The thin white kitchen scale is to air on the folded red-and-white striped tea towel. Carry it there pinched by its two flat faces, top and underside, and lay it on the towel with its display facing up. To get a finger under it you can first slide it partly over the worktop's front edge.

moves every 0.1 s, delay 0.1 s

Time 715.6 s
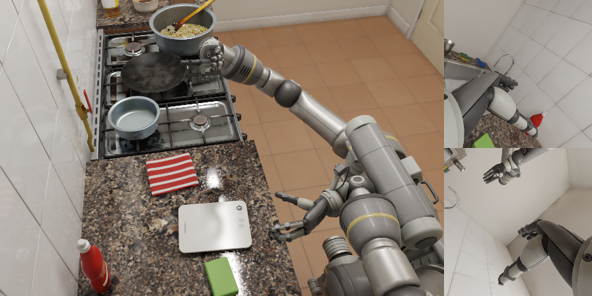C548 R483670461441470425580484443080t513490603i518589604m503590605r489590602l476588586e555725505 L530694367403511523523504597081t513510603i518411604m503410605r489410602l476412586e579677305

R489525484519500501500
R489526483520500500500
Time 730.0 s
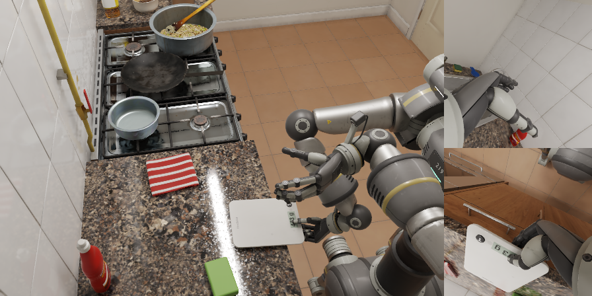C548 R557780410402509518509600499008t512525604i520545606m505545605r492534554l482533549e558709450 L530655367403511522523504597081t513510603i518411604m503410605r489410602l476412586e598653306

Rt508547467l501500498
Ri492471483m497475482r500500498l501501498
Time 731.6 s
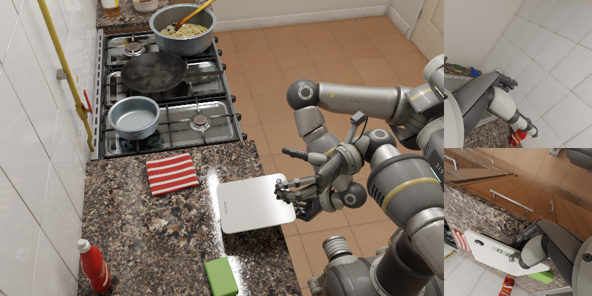C548 R541756420402501519501600500007t510524604i520543605m506545605r492535547l482535542e558688464 L530655367403511522523504597081t513510603i518411604m503410605r489410602l476412586e598653306

R460499525e510492534
R462500524500501502500e511502536
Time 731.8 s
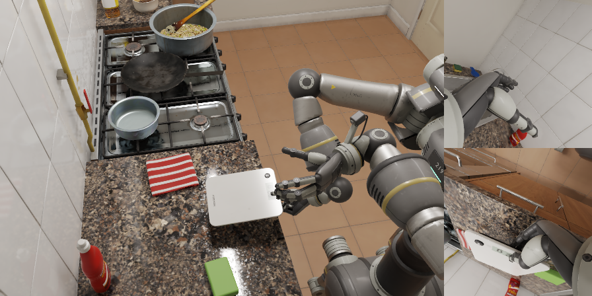C548 R535756424402501520501600500007t510524604i520543605m506545605r492535547l482535542e560686472 L530655367403511522523504597081t513510603i518411604m503410605r489410602l476412586e598653306

R464499523500501502500t511548465r499501500e510503530
R471499518500501501500e509503523
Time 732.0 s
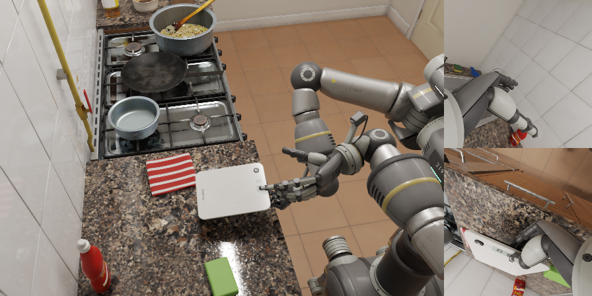C548 R527756429402500521500600500007t510524604i520543605m506545605r492535547l482535542e563686479 L530656367403511522523504597081t513510603i518411604m503410605r489410602l476412586e598653306

R480499512e507507518
R490499506e505508511
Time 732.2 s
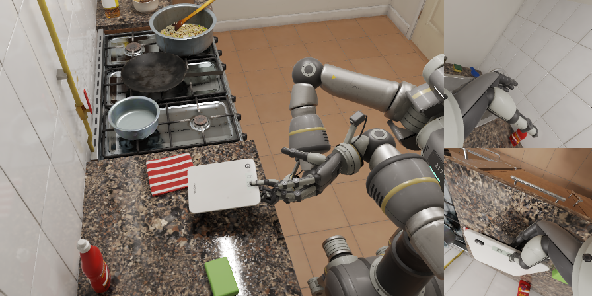C548 R521756432402501521501600500007t511525604i520543606m506545605r491536547l482535542e564687483 L530656367403511522523504597081t513510603i518411604m503410605r489410602l476412586e598653306

hold
R500498500500500502500
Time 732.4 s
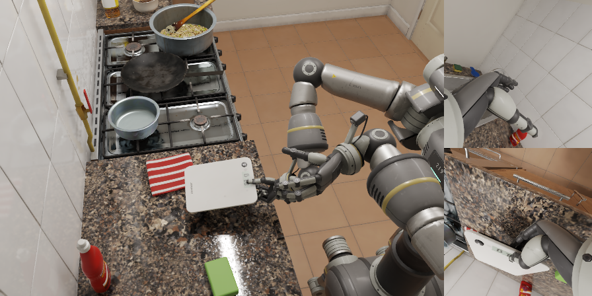C548 R521756433402501521501600500007t511525604i520543606m506545605r491536547l482535542e565688484 L530655367403511522523504597081t513510603i518411604m503410605r489410602l476412586e598653306

hold
R500499500
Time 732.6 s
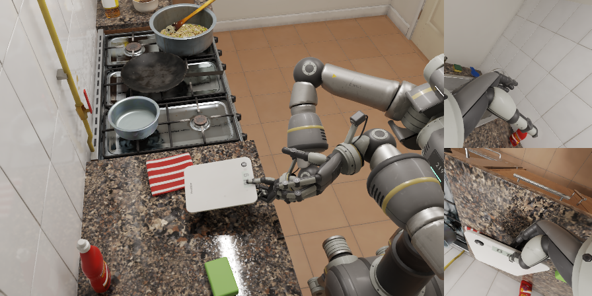C548 R521756433402500521500600500007t511524604i520543606m506545605r491536547l482535542e565688484 L530656367403511522523504597081t513510603i518411604m503410605r489410602l476412586e598653306

R492499505
R482499512
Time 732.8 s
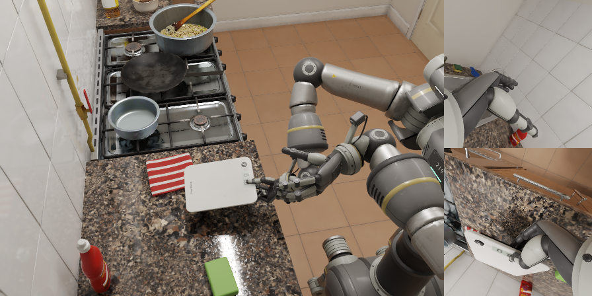C548 R520756433402500521500600500007t511524604i520543606m506545605r491536547l482535542e565688485 L530656367403511522523504597081t513510603i518411604m503410605r489410602l476412586e598653306

R471500520500499502500e509505518
R464500525t512548465e511507521
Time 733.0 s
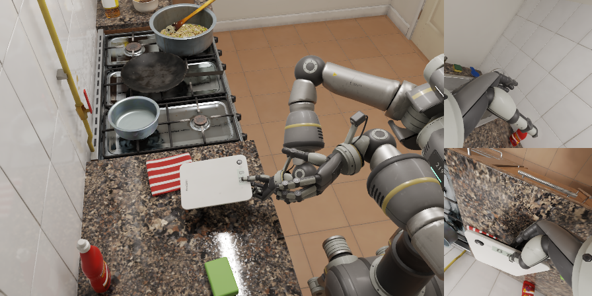C548 R512756439402500521500600500007t511525604i520543606m506545605r491536547l482535542e567689488 L530656367403511522523504597081t513510603i518411604m503410605r489410602l476412586e598653306

R460500528
R459499527500499502500e510507516
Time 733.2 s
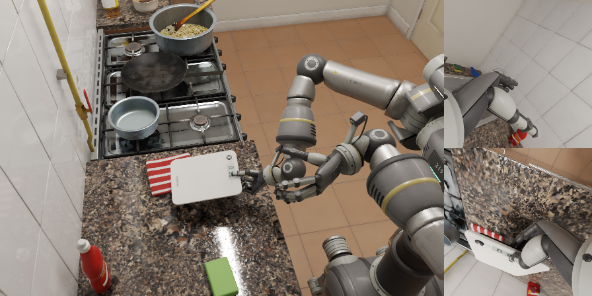C548 R505757444402500521500600500007t512524604i520543606m506545605r491536547l482535542e569690492 L530656367403511522523504597081t513510603i518411604m503410605r489410602l476412586e598653306

R460499527e508509512
R461500528500499501500
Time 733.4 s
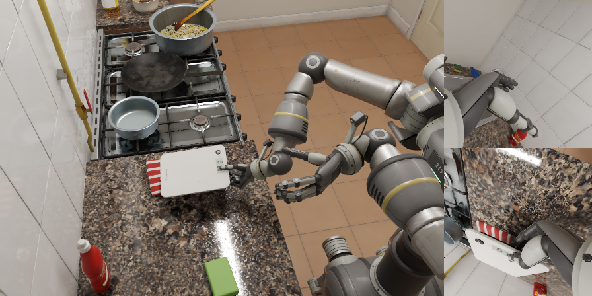C548 R494757451402500520500600500007t512524604i520543606m506545605r491536547l482535542e571692495 L530655367403511522523504597081t513510603i518411604m503410605r489410602l476412586e598653306

R462501526500498501500
R466502523
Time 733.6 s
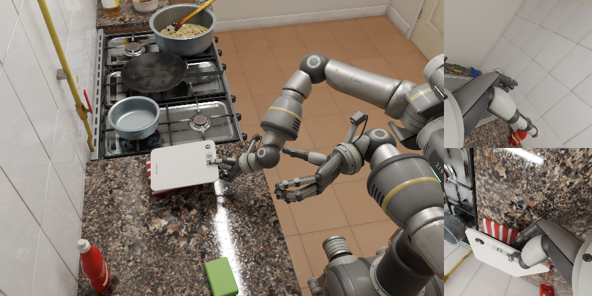C548 R488757455402500519500600500007t512524604i520543606m506545605r491536547l482535542e572692495 L530656367403511522523504597081t513510603i518411604m503410605r489410602l476412586e598653306

R476509516500499499500
R486517509499500495500t510544472i493477487m498479486
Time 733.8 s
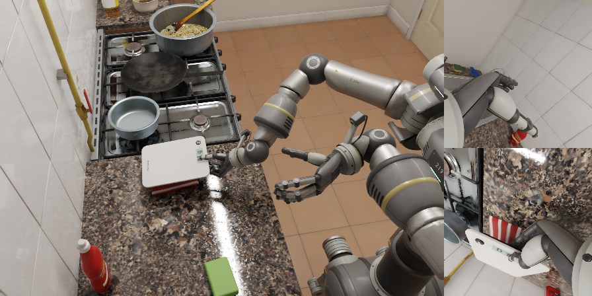C548 R481760460402502518502600500007t512524604i520544606m506545605r491536547l482535542e571693494 L530656367403511522523504597081t513510603i518411604m503410605r489410602l476412586e598653306

R493519504498500492500t504521493i497490496m499490495
R497515501498500491500t500499500i500500499m500499500
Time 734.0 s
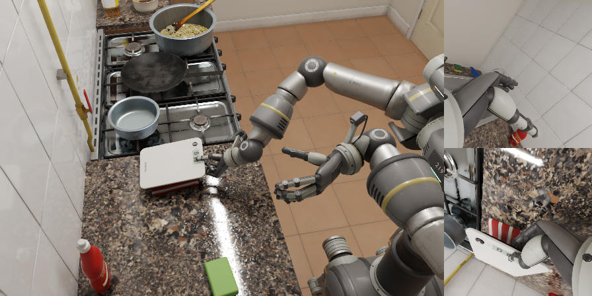C548 R480764461402508518508600498008t512524604i520544606m505545605r491536547l482535542e570694492 L530656367403511522523504597081t513510603i518411604m503410605r489410602l476412586e598653306

R500512500498500489500i500501500m500501500e497500495
R501509500498500486500e498502497
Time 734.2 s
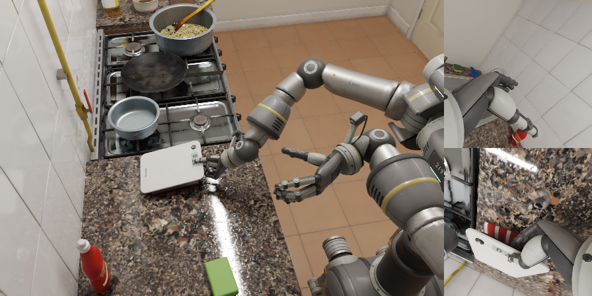C548 R480767461403519518519598497012t512522604i521546606m506547605r491536547l482535542e569694491 L530655367403511522523504597081t513510603i518411604m503410605r489410602l476412586e598653306

R500508501497500484500t500500499i500501500m500501500
R499507501497500483500t500498499i500501499m500501499
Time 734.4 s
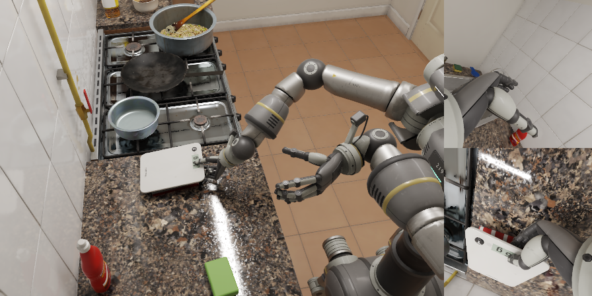C548 R480769461406529517528596495012t512522604i521547606m506548606r491536547l482535542e568695490 L530656367403511522523504597081t513510603i518411604m503410605r489410602l476412586e598653306

R498503500497500483500t500496500i500506499m500506499r500500501l500500501
R499503499497500483500t500495500i500512498m500510499r500498503l500499503
